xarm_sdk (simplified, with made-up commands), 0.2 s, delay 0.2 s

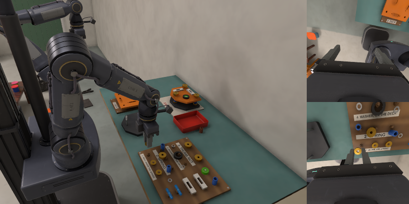R 350 -243 64, 0 -1 -100, 0 -100 1, 23. L 203 381 276, 0 0 -100, 10 -100 0, 110. Base. Camera 107 -821 663, 35 77 -54, 91 -40 2
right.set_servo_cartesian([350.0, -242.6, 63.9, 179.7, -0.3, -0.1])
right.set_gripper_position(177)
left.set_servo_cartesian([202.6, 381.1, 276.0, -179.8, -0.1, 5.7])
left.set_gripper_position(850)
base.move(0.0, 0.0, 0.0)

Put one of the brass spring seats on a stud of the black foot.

right.set_servo_cartesian([373.5, -148.7, 97.8, 180.0, 0.2, -0.7])
right.set_gripper_position(131)
left.set_servo_cartesian([202.8, 381.3, 275.9, -179.8, -0.1, 5.6])
